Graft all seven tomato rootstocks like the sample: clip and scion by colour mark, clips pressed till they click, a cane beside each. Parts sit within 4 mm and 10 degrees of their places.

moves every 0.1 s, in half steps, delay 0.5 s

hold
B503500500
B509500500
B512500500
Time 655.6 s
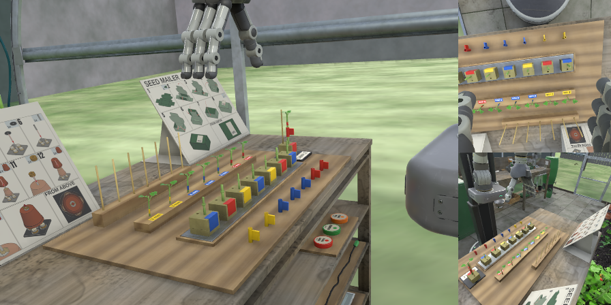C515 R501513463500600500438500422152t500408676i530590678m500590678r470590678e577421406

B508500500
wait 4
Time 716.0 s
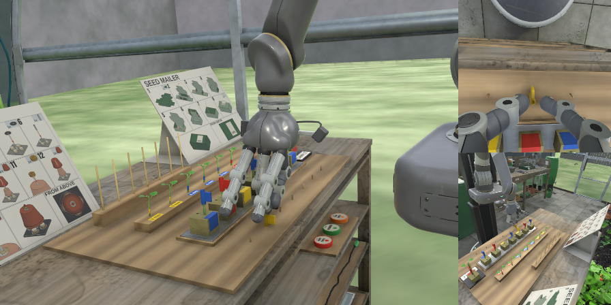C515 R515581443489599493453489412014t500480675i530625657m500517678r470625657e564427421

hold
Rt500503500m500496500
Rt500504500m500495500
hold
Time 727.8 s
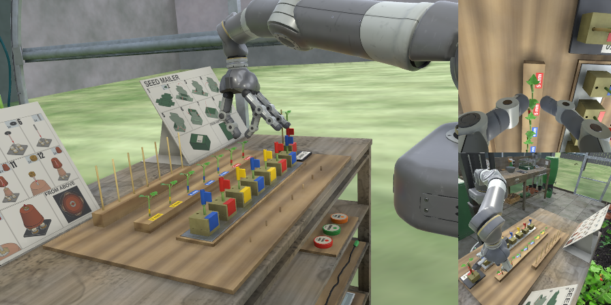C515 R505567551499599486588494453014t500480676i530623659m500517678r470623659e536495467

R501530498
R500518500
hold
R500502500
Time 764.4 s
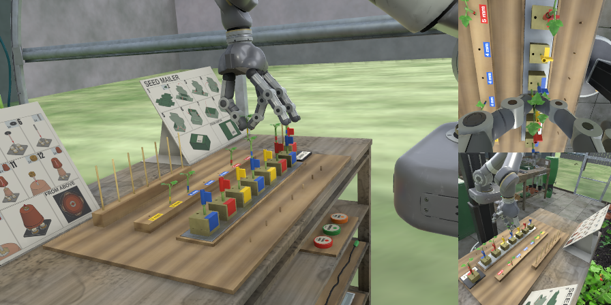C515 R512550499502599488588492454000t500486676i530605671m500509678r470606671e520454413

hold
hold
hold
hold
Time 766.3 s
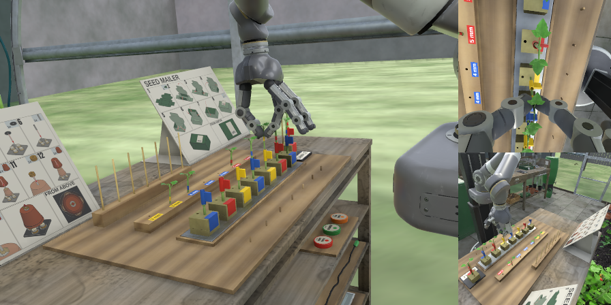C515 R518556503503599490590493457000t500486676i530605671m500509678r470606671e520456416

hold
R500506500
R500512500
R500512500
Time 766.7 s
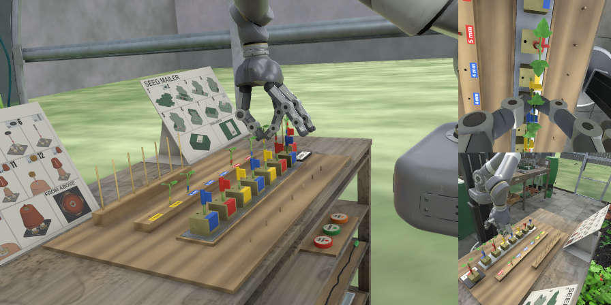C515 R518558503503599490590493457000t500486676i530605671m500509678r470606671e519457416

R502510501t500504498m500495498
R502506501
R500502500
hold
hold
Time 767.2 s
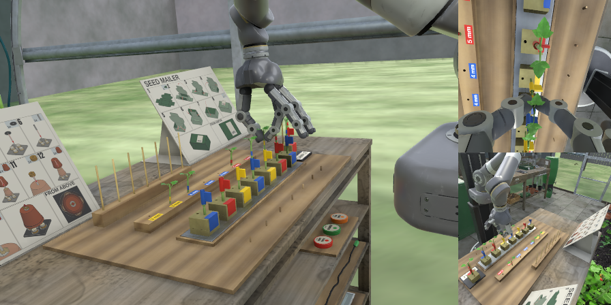C515 R518559503503599490590493457000t500486676i530605671m500509678r470606671e519458417

Rt500503499m500496499
Rt500501500m500499500
Rt500499500m500501500
Rt500498500m500502500
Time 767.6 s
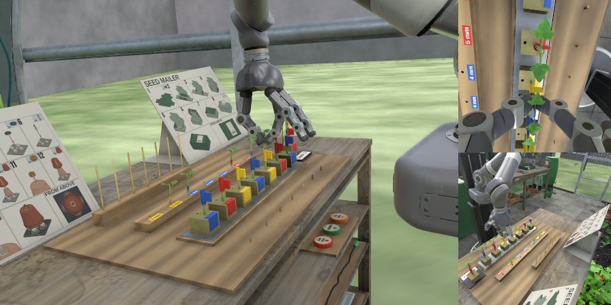C515 R518561503503599490590493457000t500487675i530605671m500509678r470606671e519458417

Rt500496500m500503500
Rt500495500m500504500
Rt500495500i500509494m500506499r500509494
Rt500497500i500514490r500514490
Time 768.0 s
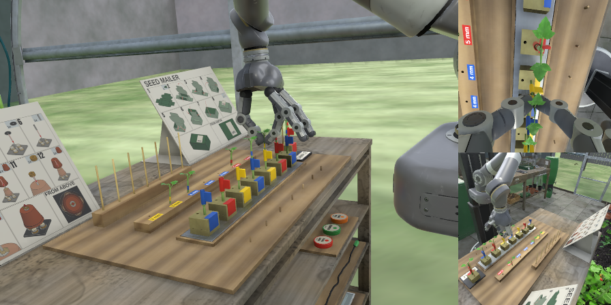C515 R518560503503599490590493457000t500486676i530605671m500510679r470606671e519458417

Ri500514490r500515489
Ri500511492m500502500r500511492
Ri500507495r500506495
Ri500504497r500503497
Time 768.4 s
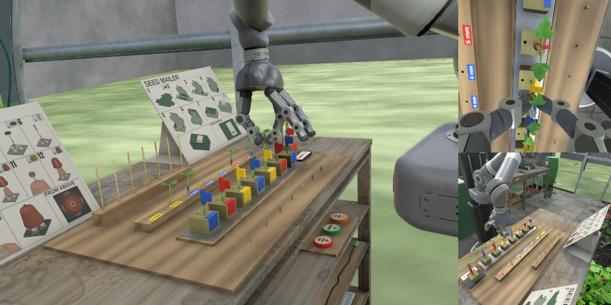C515 R518560503503599490590493457009t500482676i530607670m500514678r470607670e519458417

Rr500502498
hold
R500498500
R500486500
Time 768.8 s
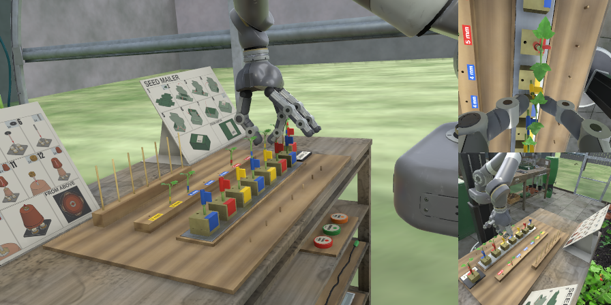C515 R518560503503599490590493457014t500480676i530622659m500517678r470622659e519458417

R500468500
R500450500
R494440498
R461448491
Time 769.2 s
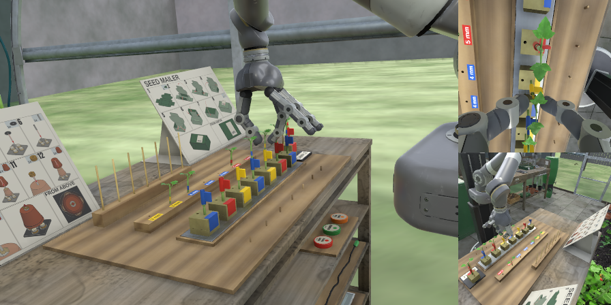C515 R518560503503599490590493457014t500480676i530624657m500517678r470624657e519458417

R426462482497500501500
R404476478497502501500
R402486478
R402490478498502503500e476528493
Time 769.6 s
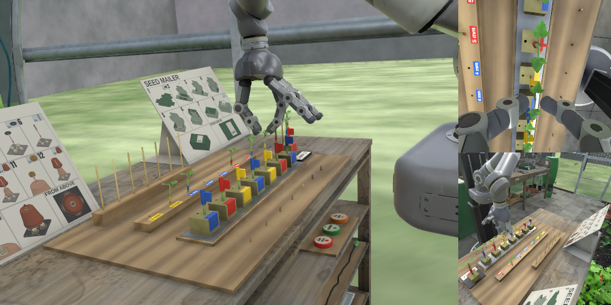C515 R516549503503599490590493457014t500480676i530624657m500518678r470625657e521453415

R402492478
R402500478498502503500
R406512476496502502500
R421538474496502502500
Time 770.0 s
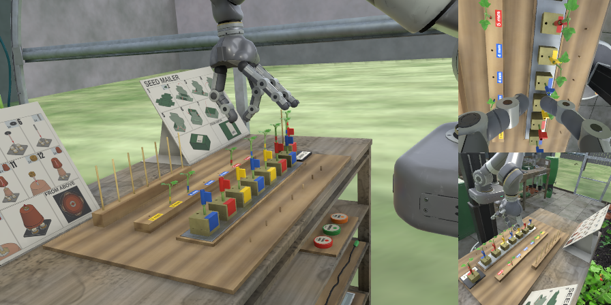C515 R498544499503599489589492456014t500480676i530624657m500518678r470625657e519456412

R442566476498502503500
R471582478499502504500
R498584484499502504500
R511568491
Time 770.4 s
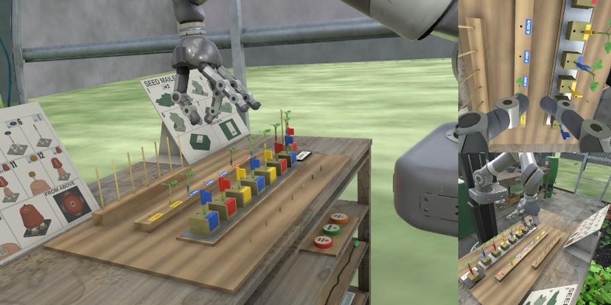C515 R477544494502599487589493455014t500480676i530624657m500518678r470625657e513463412

R512546493
R507522497
R503506499
hold
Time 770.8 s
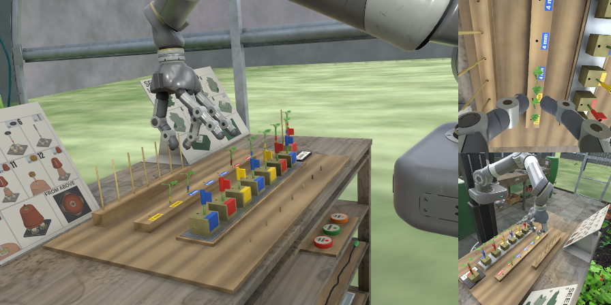C515 R469561489500599486588493454014t500480676i530624657m500518678r470625657e508471411

hold
R502520501497500501500
R502540501496500502500
R502546504
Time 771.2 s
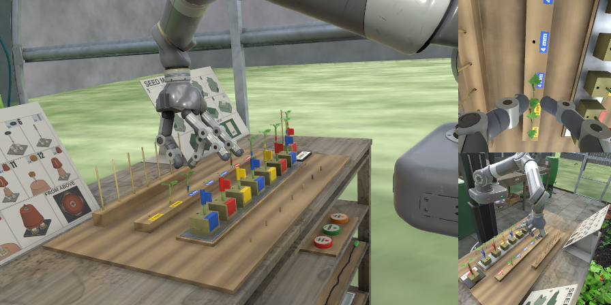C515 R470567488499599486588494454014t500480676i530624657m500518678r470625657e507473410

R502542501
R501530498
R500518500
R500508500
hold
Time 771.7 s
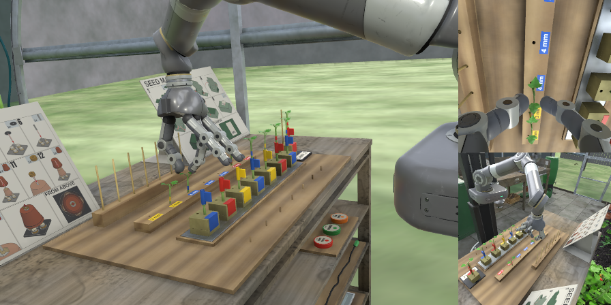C515 R471573488499599484588494454014t500480676i530624657m500518678r470625657e506476412

hold
hold
Rt500504500m500496500
Rt500505500
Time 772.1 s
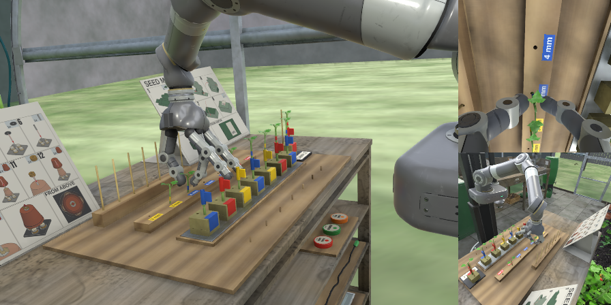C515 R471579489498599484588494454014t500480676i530624657m500518678r470625657e505478412

Rm500495500
Rt500505500m500495500
Rt500505500m500495500
Rt500505500m500495500
Rt500501499m500498499
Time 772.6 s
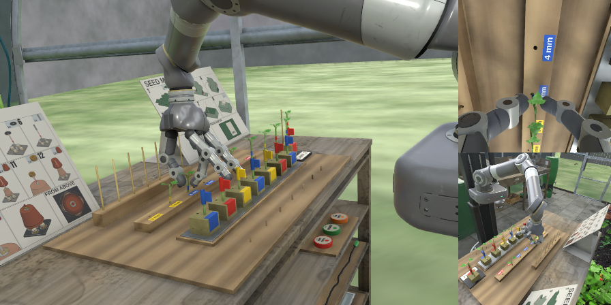C515 R471579488498599484588494454009t500483676i530624657m500515678r470625657e505478412

Rt500503498i500497502m500494497r500495504
Ri500494505r500493506
Rt500504498i500493506m500493497r500492506
Rt500504499i500492506m500494498r500492506
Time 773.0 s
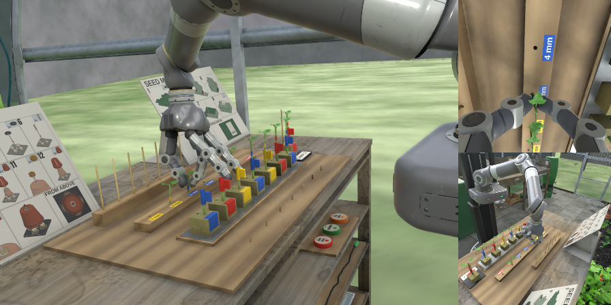C515 R471579488498599484588494454002t500487676i530624657m500512678r470625657e505478412

Ri500492506r500492506
R500498500r500494505
R500496500i500494504r500493505
R500494500
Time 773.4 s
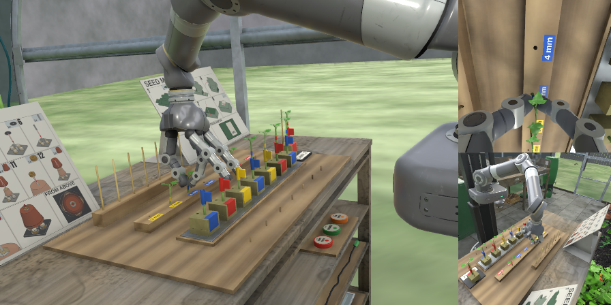C515 R471579488498599484588494454000t500487675i530619661m500511678r470618662e505478412

R500490500
R500488500i500497502r500497501e501498496
R500492500e498502496
hold
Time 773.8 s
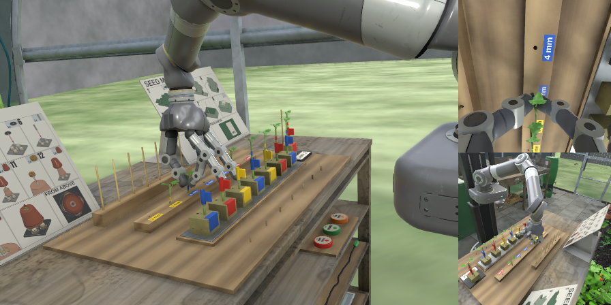C515 R471578488498599484588494454000t500487676i530612667m500511678r470611667e505478412

hold
hold
R500486500
R502472497
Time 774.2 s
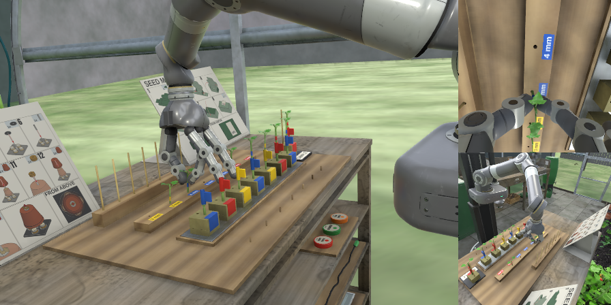C515 R471576488498599484588494454000t500487676i530607670m500511678r470605671e505478412

R505450482
R510438463501500498500
R516440439
R522452419502500497500
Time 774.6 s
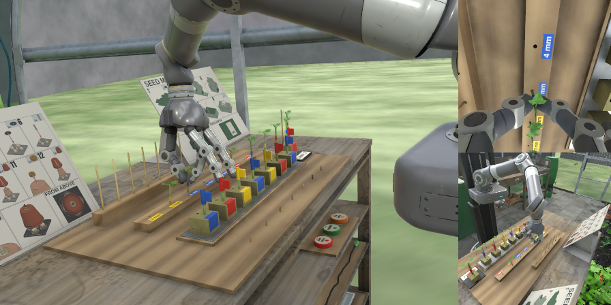C515 R471574488498599484588494454000t500487676i530606671m500511678r470605671e506477411

R525464408503500495500
R525472404502500494500
R525478404502500494500
R527480405502500494500
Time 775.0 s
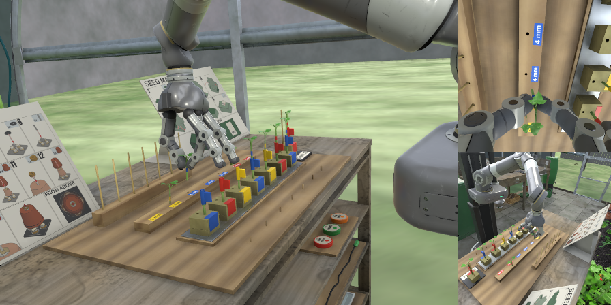C515 R473563480498599485588494454000t500487676i530606671m500511678r470605671e509467403

R526484407e533478417
R523490414501500496500e532484426
R515502438
R510510463
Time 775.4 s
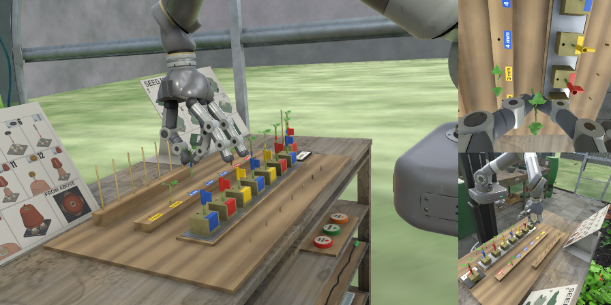C515 R479556457501599488588493453000t500487676i530606671m500511678r470605670e515457383

R505510484
hold
hold
hold
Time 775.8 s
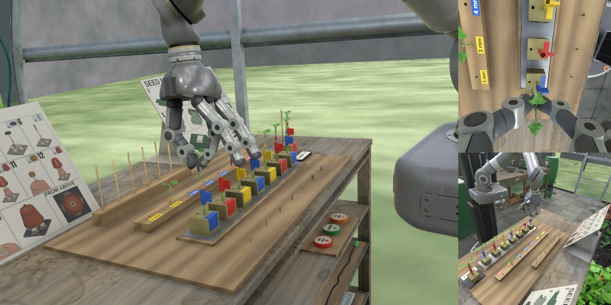C515 R483555441503599489588492453000t500487676i530606671m500511678r470605670e522453367

R498502499501498498500
R499502497501494498500
R499504497
R500506500
R501508503
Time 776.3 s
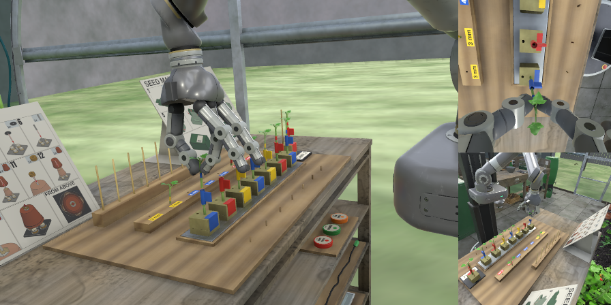C515 R483556440504599488588491453000t500487676i530606671m500511678r470605670e522453365

R500508500
R500504500
hold
hold
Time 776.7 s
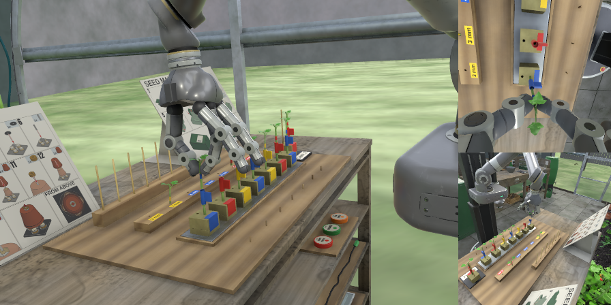C515 R483557439505599489589491455000t500487676i530606671m500511678r470605670e522454365

R502506501
R500512500
R500512500
R500510500
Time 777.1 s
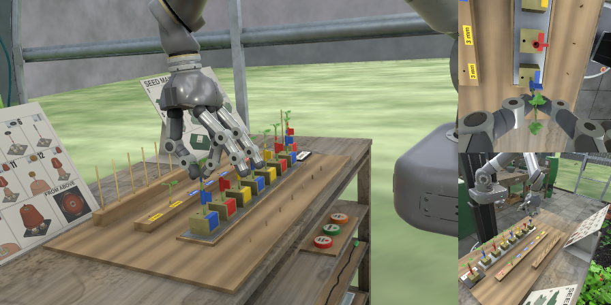C515 R483558440505599489589491455000t500487676i530606671m500511678r470605670e521454365

R500506500
hold
hold
Rt500503499m500495498
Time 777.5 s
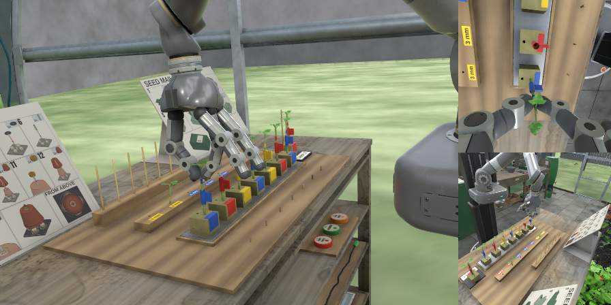C515 R483560440505599489589491455000t500487676i530606671m500511678r470605670e521455365

Rt500501500m500498500
Rt500499500m500501500
Rt500498500m500502500
Rt500496500m500503500
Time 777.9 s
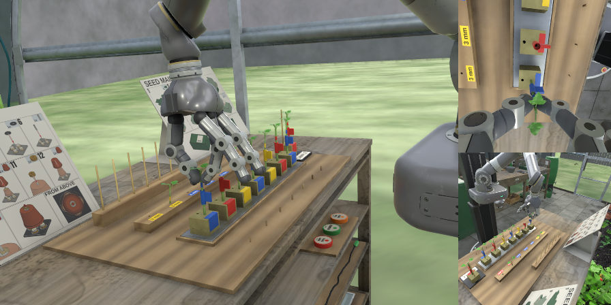C515 R483561440505599489589491455000t500487676i530606671m500511678r470605670e520455365

Rt500495500m500504500
Rt500495500i500509494m500505500r500509494
Ri500513491r500514491
Ri500513490r500515490
Ri500510492r500511492
Ri500506494r500506495
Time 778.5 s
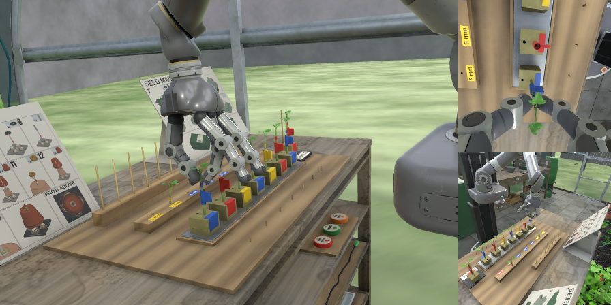C515 R483561440505599489589491455007t500484676i530606671m500514678r470605670e520455365

Ri500504496r500504497
hold
hold
R500498500
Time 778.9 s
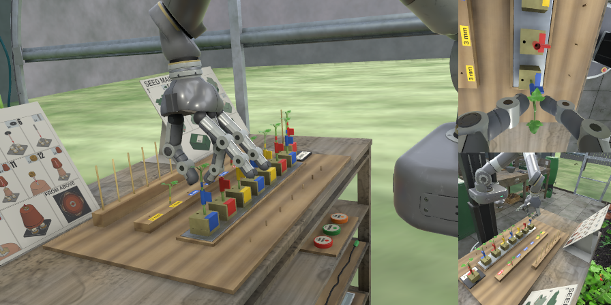C515 R483561440505599489589491455014t500480676i530620661m500518678r470621660e520455365

R500486500i500501500
R500468500
R500450500
R498442506
R477452535
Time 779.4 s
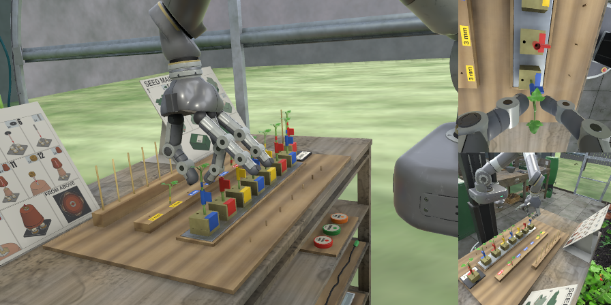C515 R483560440505599489589491455014t500480676i530624657m500518678r470625657e520455365

R454470570499502502500
R442490591498502503500
R441504593497502505500
R444520585497502505500
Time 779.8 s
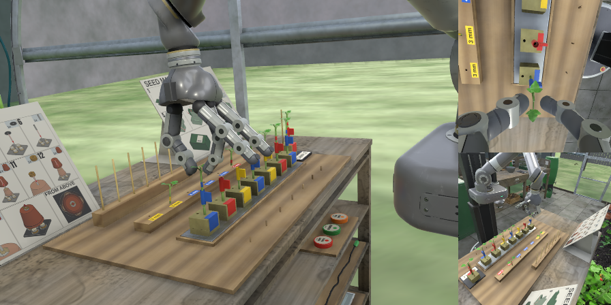C515 R483552440504599489589491455014t500480676i530625657m500518678r470625657e524451365

R447540580497502505500
R459566562
R475580541499502504500
R487572520501502506500
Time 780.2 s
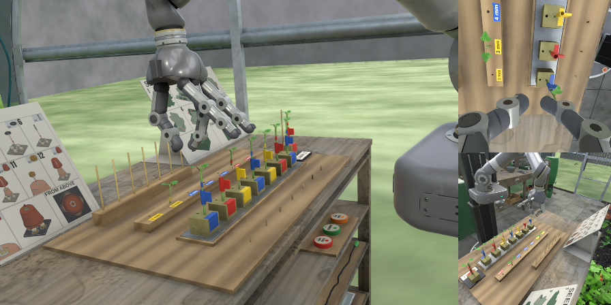C515 R471547458503599487589491454014t500480676i530625657m500518678r470625657e516456382

R494554508501500506500
R499528502
hold
hold
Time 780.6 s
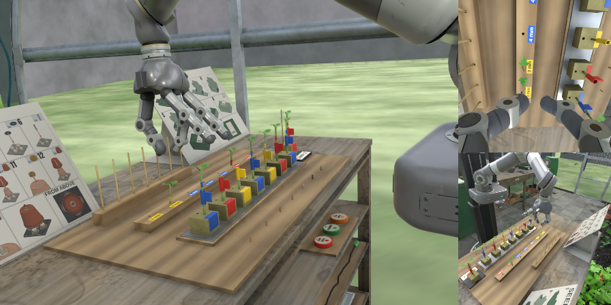C515 R463560471501599485588492453014t500480676i530625657m500518678r470625657e508468397

hold
R502522501498502503500
R503542502494502506500
R503546502
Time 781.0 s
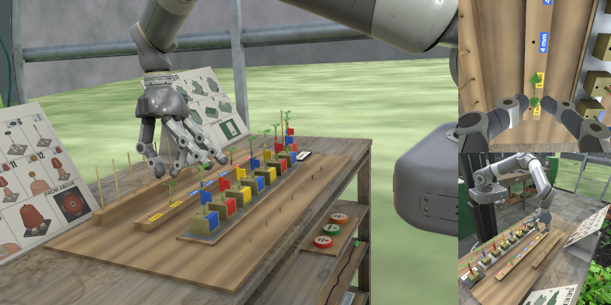C515 R462567473499599485588494454014t500480676i530625657m500518678r470625657e506472398

R502540501499500502500
R499530497e492518497
R500518500e493514496
R502508501
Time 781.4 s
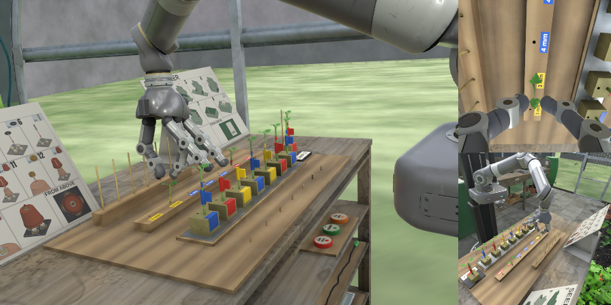C515 R462572472497599483588495453014t500480676i530625657m500518678r470625657e505473400

hold
R500500500
hold
Rt500505500m500495500
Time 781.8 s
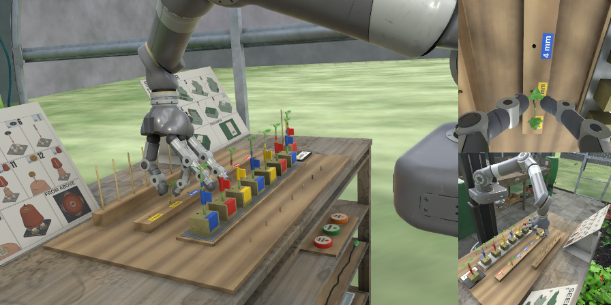C515 R462578473496598483588495453014t500480676i530625657m500518678r470625657e504477400

Rt500506500m500494500
Rm500494500
Rt500506500m500494500
Rt500506500m500494500
Rt500501499m500498499
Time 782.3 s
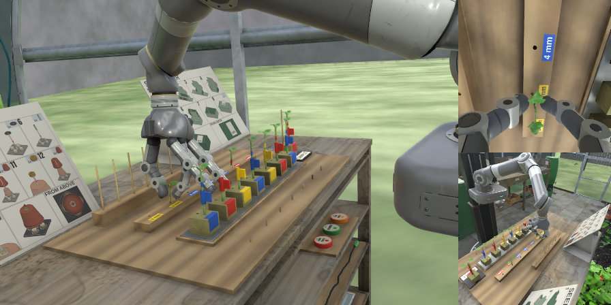C515 R462579473496598483588495453014t500480676i530625657m500518678r470625657e504477400

Rt500503498i500498502m500494497r500498502
Ri500494505m500493496r500494505
Rt500505498i500492506m500493497r500493506
R500498500i500493506r500493506
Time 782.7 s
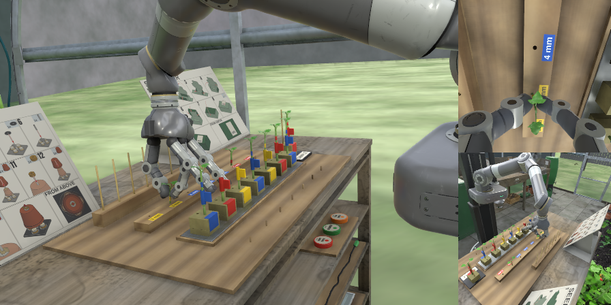C515 R462579473496598483588495453001t500487676i530625657m500511679r470625657e504477400

R500494500i500492506r500493505
R500488500i500492506
R500488500i500496503
R500492500i500497502r500495503
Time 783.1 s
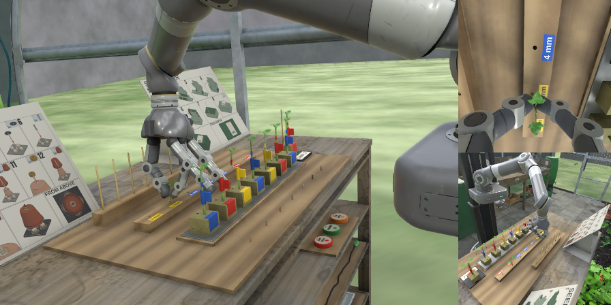C515 R462579473496598483588495453000t500487676i530621660m500510678r470621660e504477400

Rr500494504
hold
Ri500498501r500496503
R500498500
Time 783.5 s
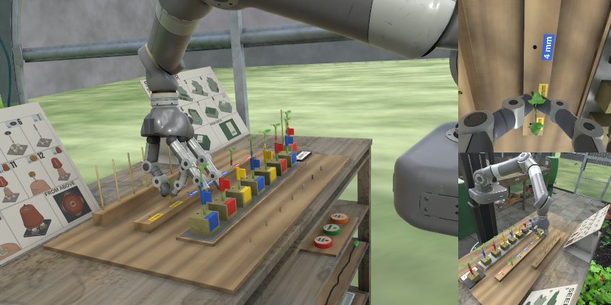C515 R462577473496598483588495453000t500488676i530612667m500510678r470613666e504476400

R500488500
R504472501i500498501r500500499
R523454498
R546444499501500498500i500497501r500500499
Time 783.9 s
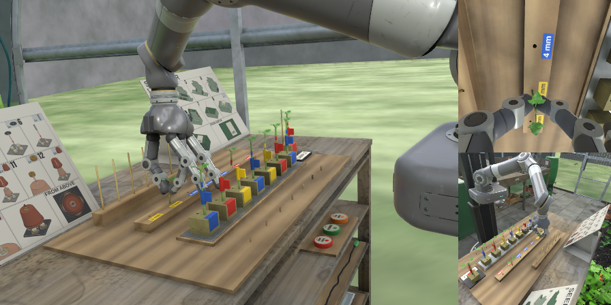C515 R462576473496598483588495453000t500488676i530609669m500510678r470607670e504476400

R568444499503500495500
R580452498504500493500
R589458499504500493500
R593464497503498492500
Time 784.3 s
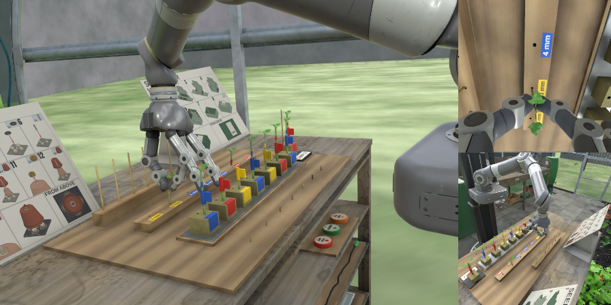C515 R464571472496598483588495453000t500488676i530607670m500510678r470605671e506472399

R590470497503498492500
R582476499
R560490499502500494500
R537506498
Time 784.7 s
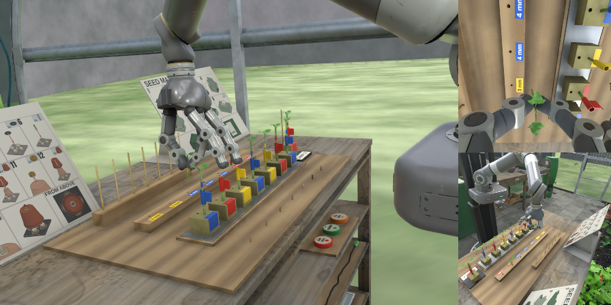C515 R481560472499599486588494452000t500488676i530605671m500510678r470605670e512460393

R517508499
hold
R502500501
hold
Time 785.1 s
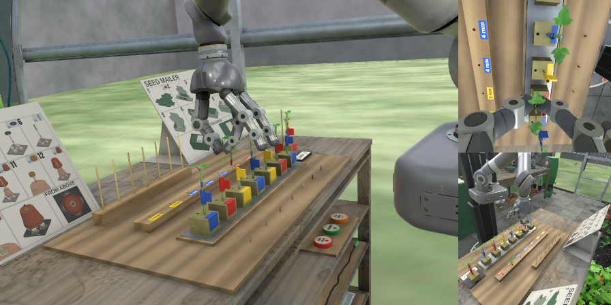C515 R497555471502599488588492453000t500488676i530605671m500510678r470606670e518452390

hold
hold
R498502499501500498500
R497504498
